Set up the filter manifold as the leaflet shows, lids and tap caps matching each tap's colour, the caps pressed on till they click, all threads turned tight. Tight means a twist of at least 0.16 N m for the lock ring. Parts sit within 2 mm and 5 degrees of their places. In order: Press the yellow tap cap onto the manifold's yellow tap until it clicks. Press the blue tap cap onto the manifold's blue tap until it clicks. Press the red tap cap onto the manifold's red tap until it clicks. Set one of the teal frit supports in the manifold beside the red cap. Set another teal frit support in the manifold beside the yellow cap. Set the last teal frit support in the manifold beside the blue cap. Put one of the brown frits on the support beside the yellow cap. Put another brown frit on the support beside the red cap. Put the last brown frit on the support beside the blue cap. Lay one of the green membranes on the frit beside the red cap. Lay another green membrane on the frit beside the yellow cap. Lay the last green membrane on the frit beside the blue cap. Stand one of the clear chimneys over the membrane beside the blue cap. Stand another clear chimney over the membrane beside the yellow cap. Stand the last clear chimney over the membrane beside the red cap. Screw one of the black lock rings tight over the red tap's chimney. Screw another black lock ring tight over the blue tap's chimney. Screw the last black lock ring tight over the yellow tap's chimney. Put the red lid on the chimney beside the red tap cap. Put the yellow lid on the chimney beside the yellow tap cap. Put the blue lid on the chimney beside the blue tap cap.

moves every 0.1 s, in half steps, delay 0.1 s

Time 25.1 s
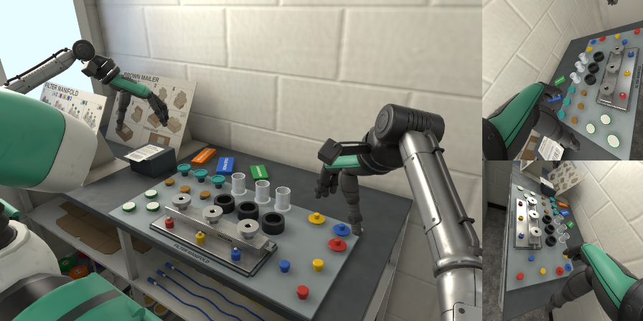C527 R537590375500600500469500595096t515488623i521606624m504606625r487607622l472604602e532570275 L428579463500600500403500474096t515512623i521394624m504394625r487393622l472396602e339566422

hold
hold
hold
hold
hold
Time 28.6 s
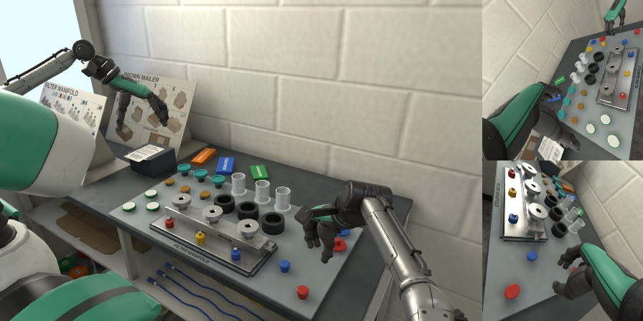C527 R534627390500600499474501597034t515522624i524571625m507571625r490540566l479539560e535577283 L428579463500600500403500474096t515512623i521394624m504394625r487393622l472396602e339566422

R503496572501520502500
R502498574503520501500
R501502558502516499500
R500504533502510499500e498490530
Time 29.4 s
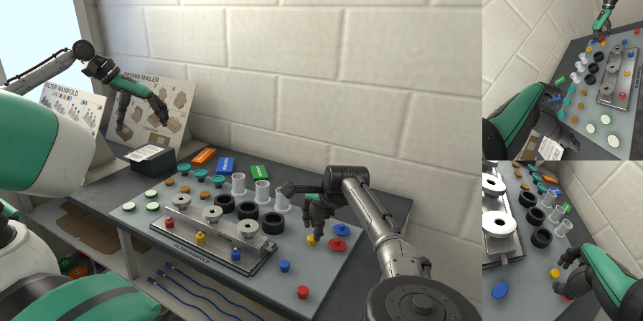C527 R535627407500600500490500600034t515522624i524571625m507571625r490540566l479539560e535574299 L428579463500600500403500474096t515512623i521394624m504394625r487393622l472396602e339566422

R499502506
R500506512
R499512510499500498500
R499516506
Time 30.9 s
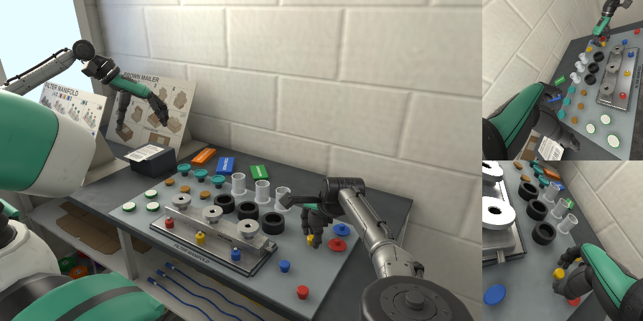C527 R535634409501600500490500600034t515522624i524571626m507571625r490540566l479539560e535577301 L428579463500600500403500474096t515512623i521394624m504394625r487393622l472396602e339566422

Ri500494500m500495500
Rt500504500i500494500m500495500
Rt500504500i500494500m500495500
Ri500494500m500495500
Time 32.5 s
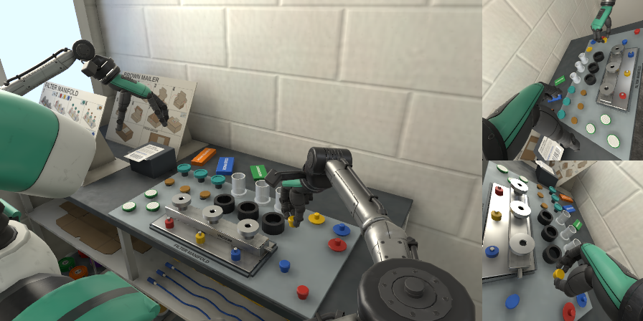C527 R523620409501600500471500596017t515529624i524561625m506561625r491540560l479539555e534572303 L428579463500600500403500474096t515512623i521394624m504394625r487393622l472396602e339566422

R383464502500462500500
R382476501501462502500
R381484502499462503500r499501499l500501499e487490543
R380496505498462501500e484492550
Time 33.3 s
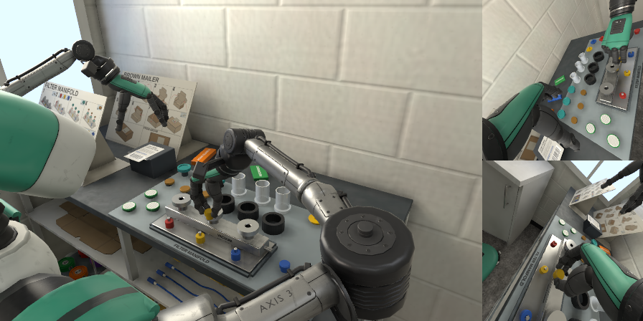C527 R472615411501600499423501563017t515529624i524561625m506561625r490542556l478541551e529569321 L428579463500600500403500474096t515512623i521394624m504394625r487393622l472396602e339566422

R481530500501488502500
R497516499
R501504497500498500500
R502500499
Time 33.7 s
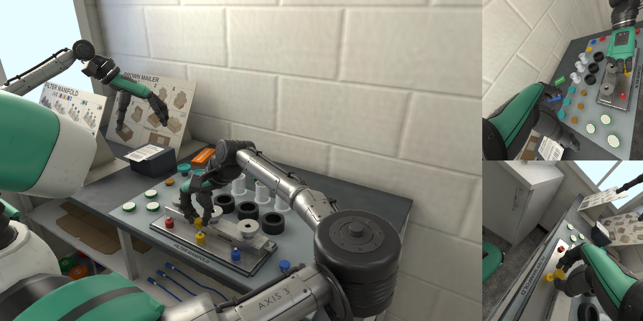C527 R468621411500600500418500557017t515529624i524561625m506561625r490543556l478541551e528573325 L428579463500600500403500474096t515512623i521394624m504394625r487393622l472396602e339566422

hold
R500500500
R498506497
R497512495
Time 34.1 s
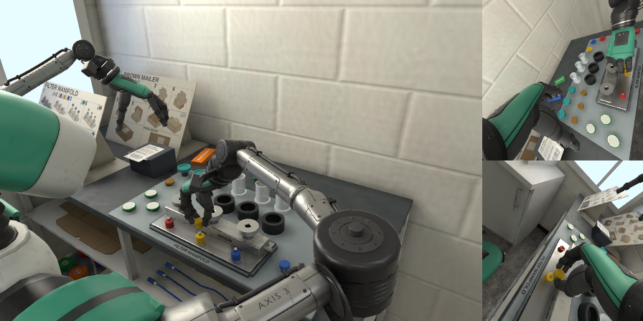C527 R468621411500600499418500557017t515529624i524561625m506561625r490543556l478541551e528573325 L428579463500600500403500474096t515512623i521394624m504394625r487393622l472396602e339566422

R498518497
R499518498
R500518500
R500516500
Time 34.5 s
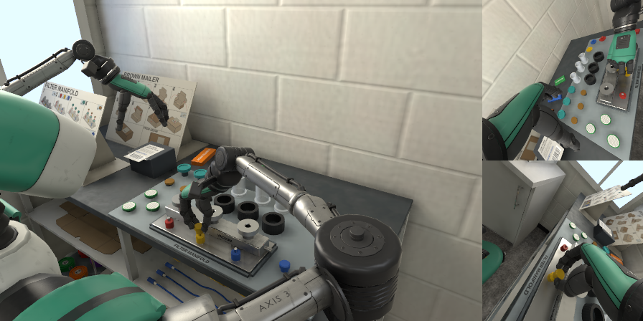C527 R467625410500600500418500557017t515529624i524561625m506561625r490543556l478541551e528574325 L428579463500600500403500474096t515512623i521394624m504394625r487393622l472396602e339566422

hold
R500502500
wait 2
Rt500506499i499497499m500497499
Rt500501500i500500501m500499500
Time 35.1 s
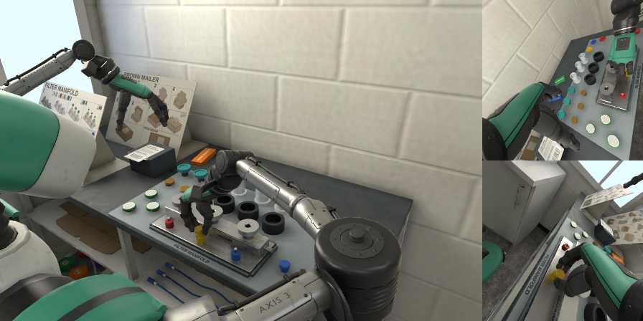C527 R468626410500600499418500557017t515529624i524561625m506561625r490543556l478541551e528575325 L428579463500600500403500474096t515512623i521394624m504394625r487393622l472396602e339566422

Rt500499500i500501500m500501500
Rt500499500i500502500m500502500
Rt500498500i500502500m500503500
Rt500498500i500503500m500503500
hold
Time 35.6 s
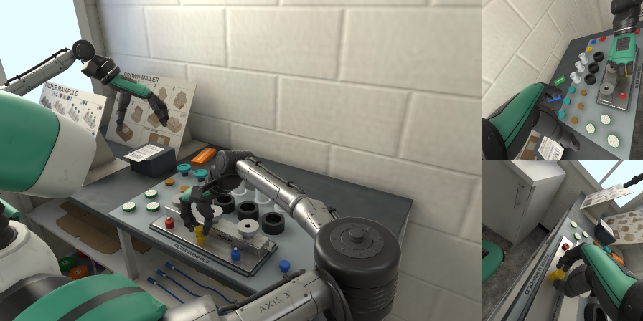C527 R468626410500600499418500557021t515527625i524563626m506563626r490543556l478541551e528576325 L428579463500600500403500474096t515512623i521394624m504394625r487393622l472396602e339566422

Rt500500499i500503500m500502500r500499502l500499501
Rt500501500i500502500r500499504l500499503
hold
R500494500t500501500r500499506l501499506
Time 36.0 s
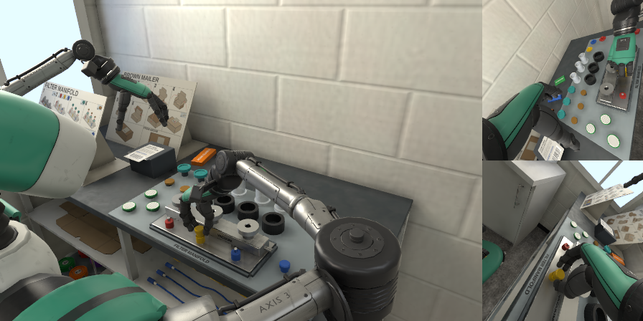C527 R468626410500600499418500557025t515526624i524566626m506566626r490542557l478541552e528576325 L428579463500600500403500474096t515512623i521394624m504394625r487393622l472396602e339566422

R500488500m501500500r500500504
R502484499r500500503l500500503e499486498
R502482499r500500502l500500502
R502486499
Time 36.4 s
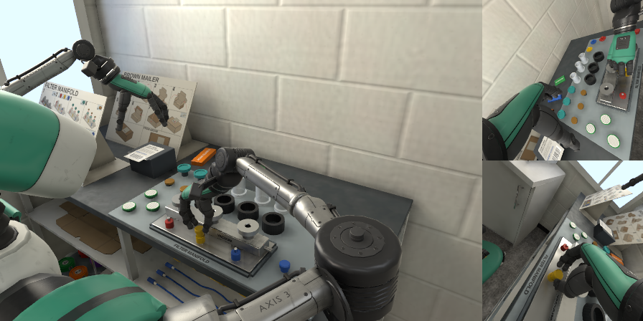C527 R468625410500600500418500557024t515527624i524566626m506566626r490541563l479539558e528574324 L428579463500600500403500474096t515512623i521394624m504394625r487393622l472396602e339566422

hold
R500498500r500499501
Rr500499501
hold
Rt500504500i500493499m500494499r500500501
R500500500
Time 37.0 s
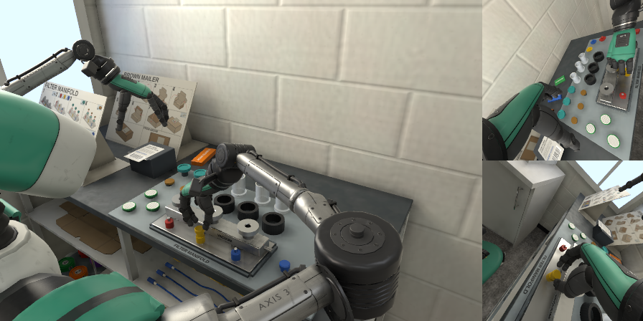C527 R468623410500600499418500557024t515527624i524566626m507566626r490540565l478539559e528573324 L428579463500600500403500474096t515512623i521394624m504394625r487393622l472396602e339566422

Rt500504500i500494500m500495500
Rt500504500i500496500m500496500
Rt500504500i500496500m500496500
Rt500504500i500495500m500495500
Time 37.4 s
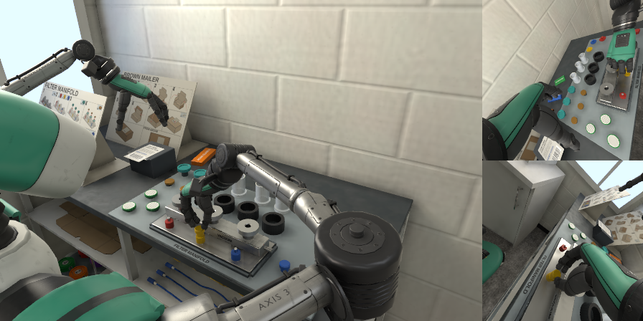C527 R468623410500600499418500557013t515532624i524559625m507560625r490540566l478539559e528573324 L428579463500600500403500474096t515512623i521394624m504394625r487393622l472396602e339566422

Rt500504500i500495500m500495500
Rt500504500i500495500m500495500
Rt500504500i500495500m500495500
Rt500504500
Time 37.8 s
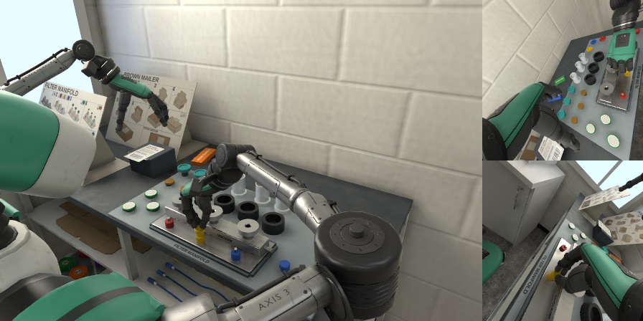C527 R468623410500600499418500557002t515537624i524553626m507554625r490540566l478539559e528573324 L428579463500600500403500474096t515512623i521394624m504394625r487393622l472396602e339566422

R500504500t500504500
R500512500t500504500
R500520500t500505499i499497499m499497499r500500499
R502526499t500507497i498495498m499495498r500500498l501500499
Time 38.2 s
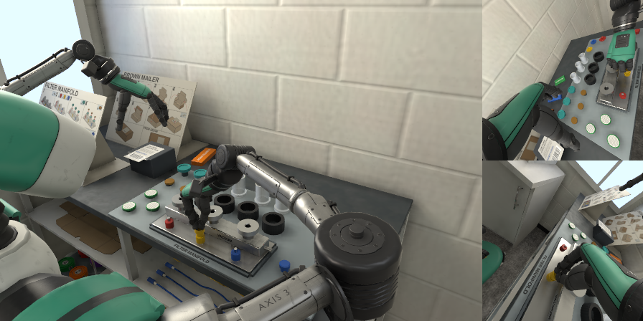C527 R468623410500600500418500557000t515540625i524550626m507551625r490540566l478539559e528574324 L428579463500600500403500474096t515512623i521394624m504394625r487393622l472396602e339566422

R502534499r500500497l501500498
R501538502t501508497
R503542501m500498499r500500498l500501498
hold
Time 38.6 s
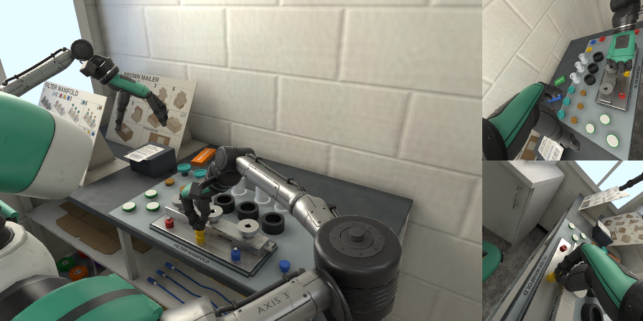C527 R467624410500600501418499557000t514538625i523549625m506548624r490540564l479539557e528574324 L427579462500600500403500474096t515512623i521394624m504394625r487393622l472396602e339566422

hold
R506526501
R506508501497502499500t501503499i500503501m500505501l500499501
R511482498498512501500t501492500i501513501m500512501r500500502l500500502e503482489
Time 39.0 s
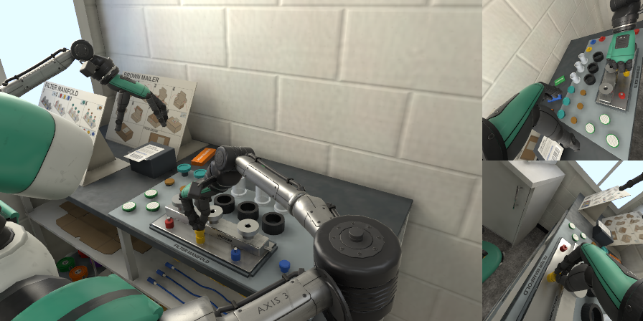C527 R467624410500600500418500557000t514538624i523549625m506548624r490540562l479540556e528574325 L427579463500600500403500474096t515512623i521394624m504394625r487393622l472396602e339566422

R519458493500526500500t501484501i502519501m501524503l500500502
R543444478500542500500t500484500i500517500m500519500l500500502
R568452465500556500500t500490500i500512500r500500502
R587470457500566500500i499506499e521472406
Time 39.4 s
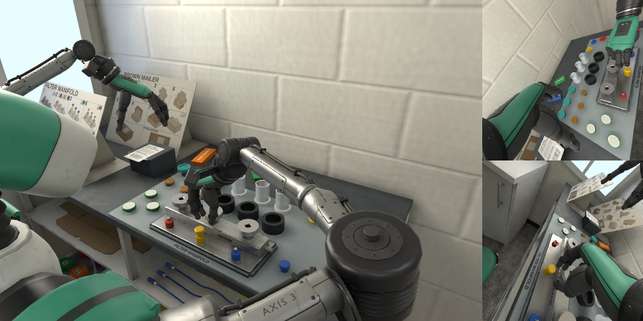C527 R475616407500600499434501575029t515525625i524567626m506570626r490540564l478540559e530569318 L428579463500600500403500474096t515512623i521394624m504394625r487393622l472396602e339566422

R596488457500570500500e516482402
R598502457500570500500e511490405
R597514455498570501500e507504418
R596522457500570500500e503512430
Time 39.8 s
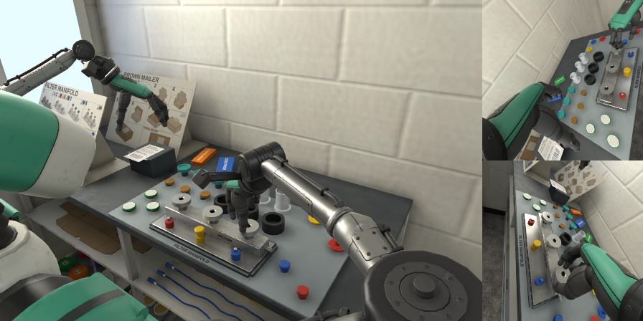C527 R495614398500600500479500598034t515522625i524571625m506571625r490540566l478540559e533565298 L428579463500600500403500474096t515512623i521394624m504394625r487393622l472396602e339566422

R591532457499570498500e502516442
R578544463497562499500e501516460
R561548473497554499500e502514477
R537544484499540498500e501512494
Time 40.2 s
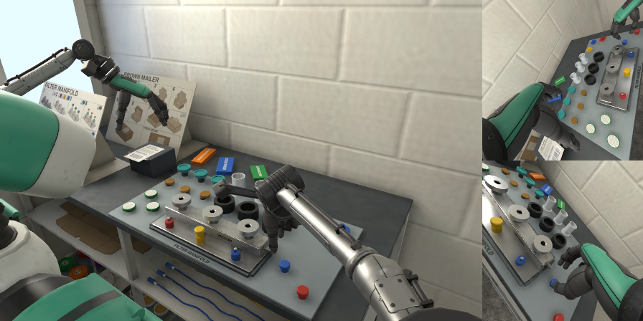C527 R513621390499600500527500596034t515522625i524571625m506571625r490540566l478540559e534568285 L428579463500600500403500474096t515512623i521394624m504394625r487393622l472396602e339566422

R515530493499524498500e500502504
R503518498500510500500e500502507
Re501504502
R500500500
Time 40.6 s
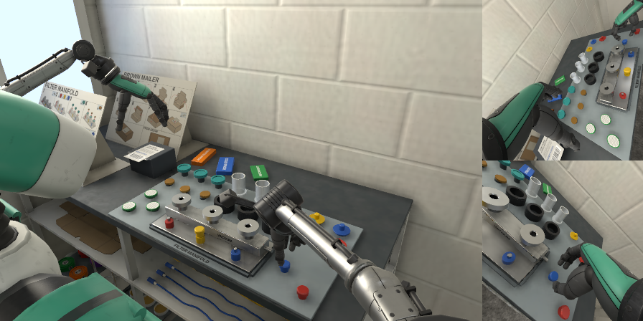C527 R516627388499600500542500591034t515522625i524571625m506571625r490540566l478540559e534570284 L428579463500600500403500474096t515512623i521394624m504394625r487393622l472396602e339566422

R499500498499500498500
hold
hold
R500510500
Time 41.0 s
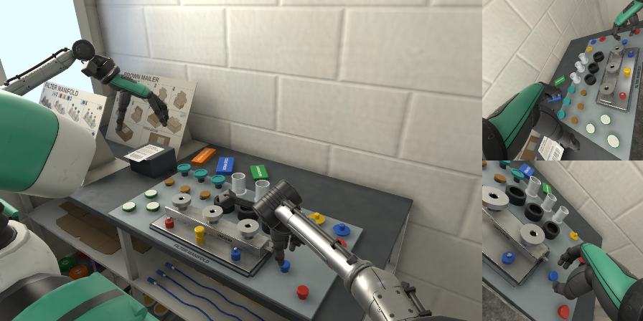C527 R516627388500600500542500591034t515522625i524571625m506571625r490540566l478540559e534570284 L428579463500600500403500474096t515512623i521394624m504394625r487393622l472396602e339566422

R500520500498500501500
R500526500
R500526500
R500522500
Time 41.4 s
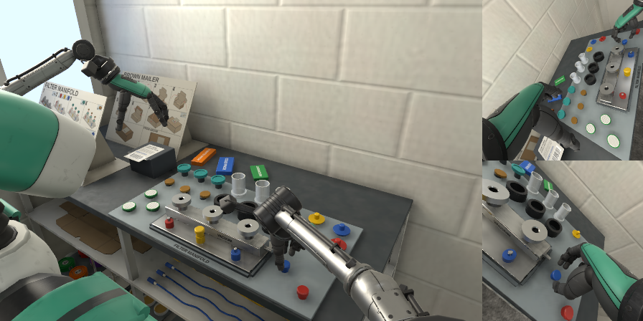C527 R516631388500600499542501591034t515522625i524571625m506571625r490540566l478540559e534571285 L428579463500600500403500474096t515512623i521394624m504394625r487393622l472396602e339566422

R500516500
R500510500
hold
hold
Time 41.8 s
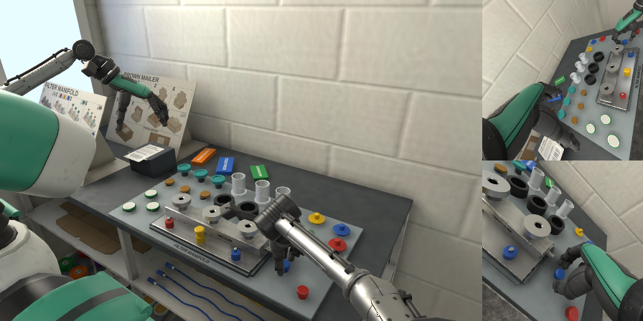C527 R516634388500600499542501591034t515522625i524571625m506571625r490540566l478540559e534573286 L428579463500600500403500474096t515512623i521394624m504394625r487393622l472396602e339566422

hold
Rt500507500i500496500m500496500
hold
Ri500496500m500496500
Rt500505500i500496500m500495500
Rt500505500i500496500
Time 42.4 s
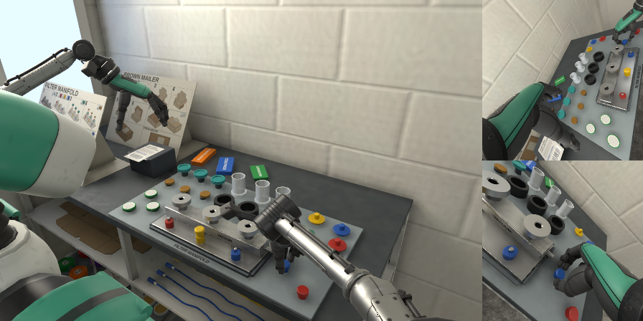C527 R516634388500600499542501591024t515528625i524567625m506568625r490540566l478540559e534573286 L428579463500600500403500474096t515512623i521394624m504394625r487393622l472396602e339566422

Ri500496500m500495500
Rt500500499i500496500m500501500
Rt500504499i500499500m500499500
Rt500509497i500498499m500497498r500500498l501500499
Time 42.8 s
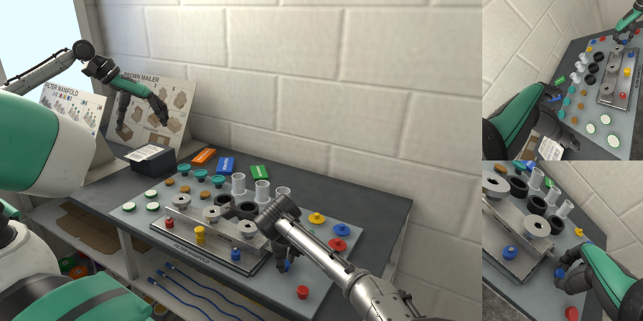C527 R516634388500600499542501591019t515530625i524564625m506564626r490540566l478540559e534572286 L428579463500600500403500474096t515512623i521394624m504394625r487393622l472396602e339566422

Rt501512497i499497499m500495498r500500497l501500497
R500488500500496500500t501509498i499497499
R500468500500488500500r500500497
R499440498500470500500i499496499r500500497l500500498
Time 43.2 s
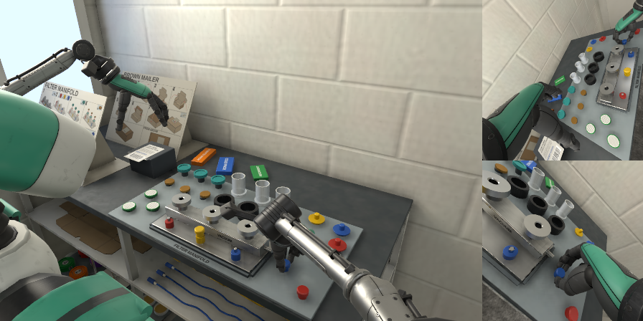C527 R516633388500600499541501591017t515532624i524564625m506565625r491540563l479540557e534572285 L428579463500600500403500474096t515512623i521394624m504394625r487393622l472396602e339566422

R494412499500448500500l500500498e492480476
R488392503500434500500t500509498r500500497l500500498e493474485
R480384506500428500500t500510497i500495498m500495498l500501498
R465402508500430500500t501511496m500494498r499501497l500501498
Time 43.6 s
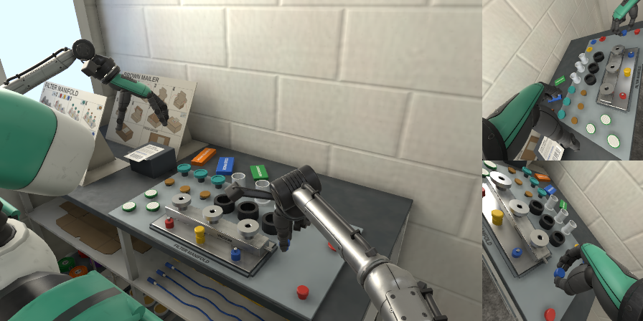C527 R515616388500600499508501600018t515532624i523564625m506565625r491540560l479540554e533568282 L428579463500600500403500474096t515512623i521394624m504394625r487393622l472396602e338566422

R450430515501438502500l500501498
R435478517498442501500t501511497i499495499l500501498
R425524519498440501500r500501499e502498553
R425560519500436500500
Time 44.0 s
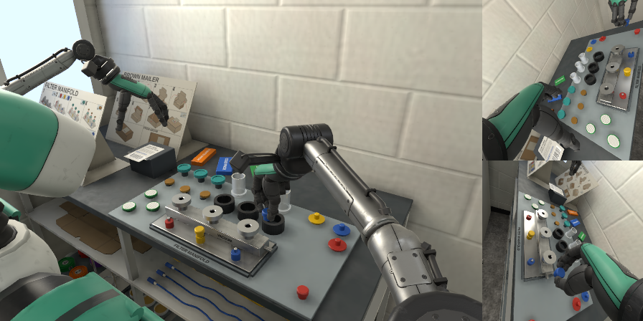C527 R505602391500600499462501592017t516533624i524564625m506565625r490541557l478541552e533565288 L428579463500600500403500474096t515512623i521394624m504394625r487393622l472396602e339566422

R435582517500434500500
R454580513501442502500r500501499
R474560507501458502500
R487534501502476499500
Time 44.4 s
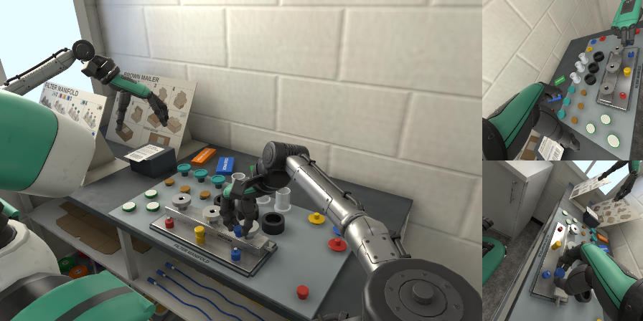C527 R491617395500600499425501566017t516532624i524564625m506565625r490542557l478541551e534570301 L428579463500600500403500474096t515512623i521394624m504394625r487393622l472396602e339566422

R494514499
R499502498500498500500
hold
hold
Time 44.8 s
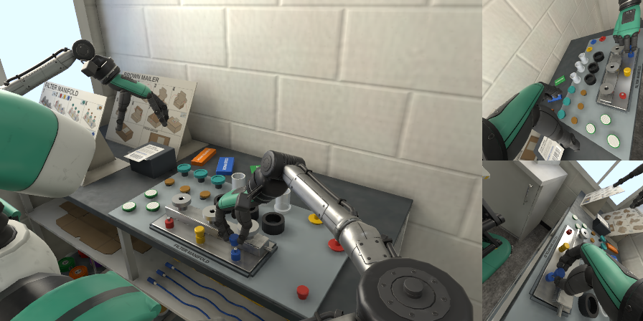C527 R489621395500600499418501557017t516532624i524564625m506565625r490542556l478541551e534573303 L428579463500600500403500474096t515512623i521394624m504394625r487393622l472396602e339566422

R502506499
R502514496
R502518496e501502497
R501518497e501500497
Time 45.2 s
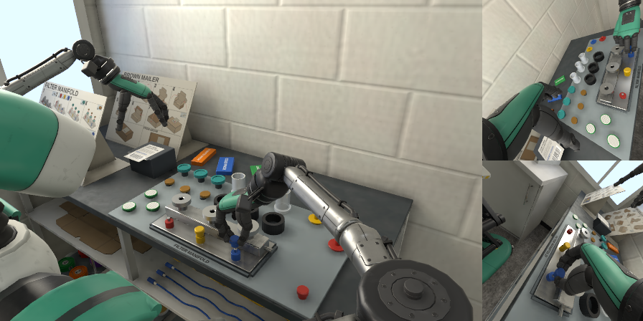C527 R490623395500600499418501557017t516532624i524564625m506565625r490542556l478541551e534573303 L428579463500600500403500474096t515512623i521394624m504394625r487393622l472396602e339566422

R500516500
R500512500
R500506500
hold
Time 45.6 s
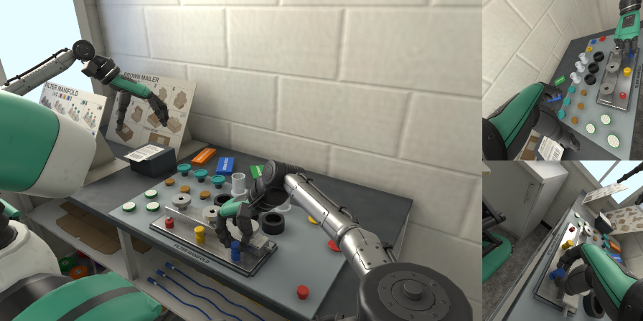C527 R490626395500600499418500557017t516532624i524564625m506565625r490542556l478541551e534574303 L428579463500600500403500474096t515512623i521394624m504394625r487393622l472396602e339566422

hold
Rt500505498i499497499m500497499
Rt500499500i500499500m500499500
Ri500501500m500501500
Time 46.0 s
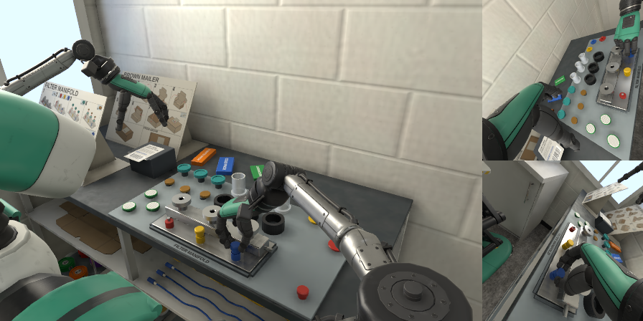C527 R490626395500600499418500557018t515532624i524564625m506565625r490542556l478541551e534574303 L428579463500600500403500474096t515512623i521394624m504394625r487393622l472396602e339566422

Rt500499500i500502500m500502500
Rt500499500i500503500m500503500
Ri500502500m500502500
R500496500i500501500
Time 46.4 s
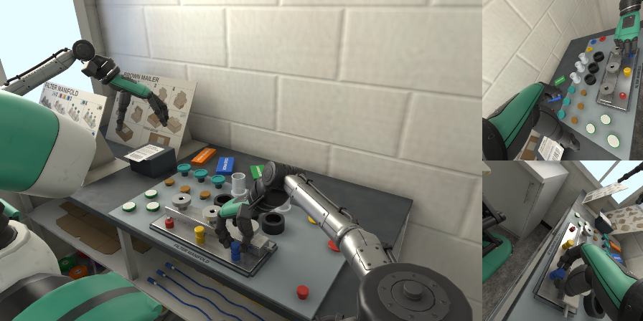C527 R490626395500600499418500557022t515530624i524567625m506567625r490542556l478541551e534574303 L428579463500600500403500474096t515512623i521394624m504394625r487393622l472396602e339566422

R498488501t500498500i500499500m500499500r500500503l500499501
R498484501r500499504l500498505
R498482501t500498500r500498507l500499504
R498486501l500499503
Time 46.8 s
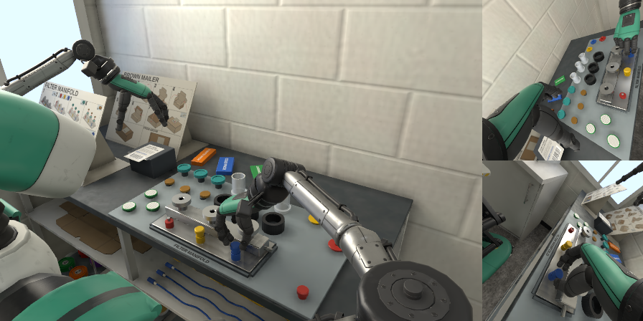C527 R490624395500600499418500557023t515528624i524566625m506567625r490542559l478540554e534573303 L428579463500600500403500474096t515512623i521394624m504394625r487393622l472396602e339566422

Rr500500504l500500502
Rr500500502
Rr500500502l501500502
hold
Rt500505500i500496500m500495500l501499503
Rr500500501
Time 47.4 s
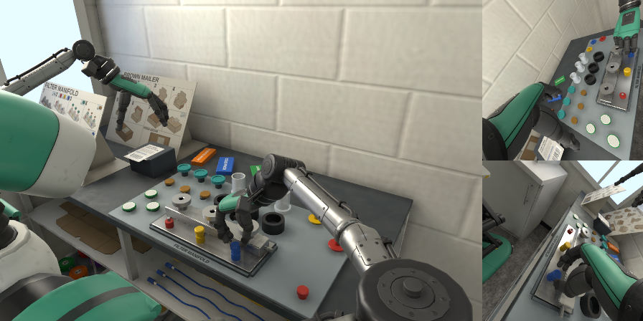C527 R489623395500600499418500557024t515527624i524566625m506566625r490540565l479540557e534573303 L428579463500600500403500474096t515512623i521394624m504394625r487393622l472396602e339566422

Rt500505500i500495500m500495500
Rt500505500i500495500m500495500
Rt500504500i500495500m500495500
Rt500504500i500495500m500495500
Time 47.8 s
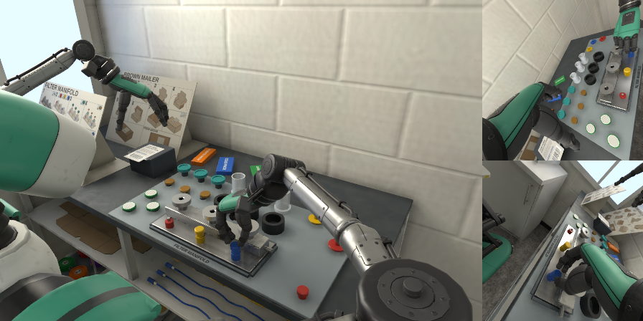C527 R489623395500600499418500557013t515533624i524561625m506561625r490540566l479539560e534573303 L428579463500600500403500474096t515512623i521394624m504394625r487393622l472396602e339566422

Rt500505500i500495500m500495500
Rt500505500i500495500m500495500
Rt500505500i500495500m500495500
Rm500498500
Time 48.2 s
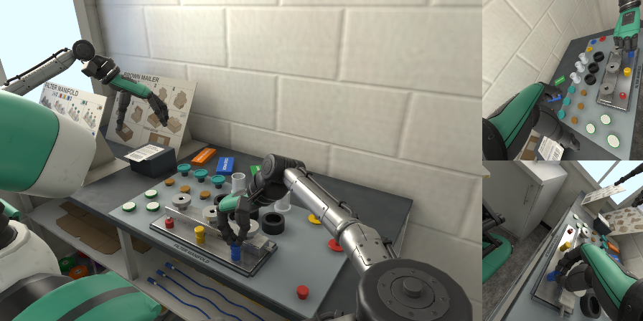C527 R489623395500600499418500557001t515539625i524555626m506554626r490540566l479539560e534573303 L428579463500600500403500474096t515512623i521394624m504394625r487393622l472396602e339566422

R500504500t500506498i499496499m500497499r500500499l500500499
R500512500t501514495i498493498m499493497r500500497l500500498
R500518500t502520492i497490496m499490495l501500497
R500526500t502521491i497490496m499490495r500500497
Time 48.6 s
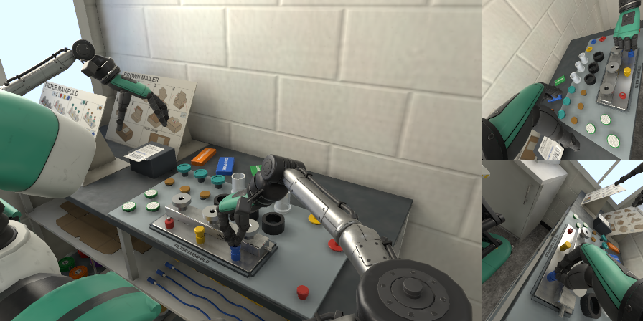C527 R489623395500600499418500557000t515542624i524551625m506551625r490540565l479539559e534573303 L428579463500600500403500474096t515512623i521394624m504394625r487393622l472396602e339566422

R500534500r500500497l501501497
R501540502t502519492m499493496r500500497
R501542502r500500497l500500498
Rt502519492r500500497l500500498
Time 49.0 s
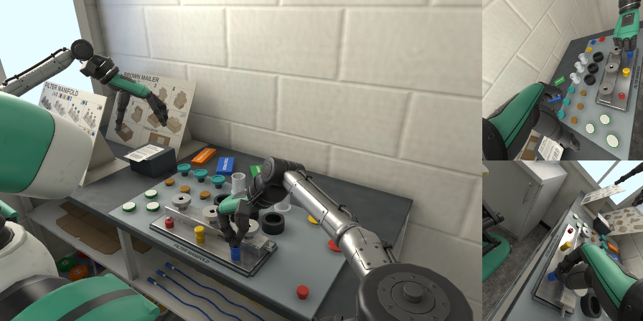C527 R489624395500600500418500557000t515543624i523549625m506548624r490540561l479539555e534574303 L428579462500600500403500474096t515512623i521394624m504394625r487393622l472396602e339566422

Rt502520491m500493496l500500498
hold
Rt503521491i498491496r500501498l500501498
R501532502t502517493i499494497m500495497r500501499l500501499
R501514502t501503498i501508501m501506500r500500502l500500502e500498500
R506494499t500485501i501518502m501517502r500499507l500499505e500492493
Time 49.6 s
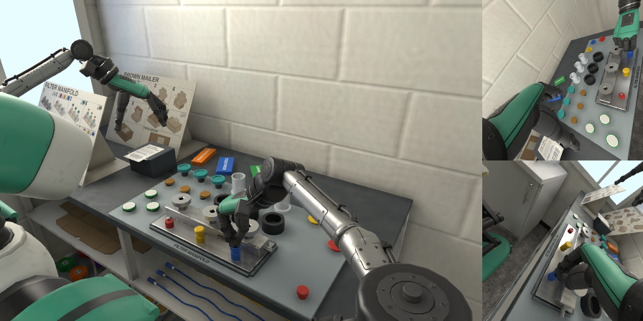C527 R489624395500600500418500557000t515543624i523549625m505547624r491541558l479540552e534574304 L427579462500600500403500474096t515512623i521394624m504394625r487393622l472396602e339566422

R515472490500502500500t500479501i502522502m501519502r499499505e501490483
R537462472501506502500i500517500m501518501e502488458
R563472446500510500500r500500502l500500502e505500429
R583490433500512500500e503514415
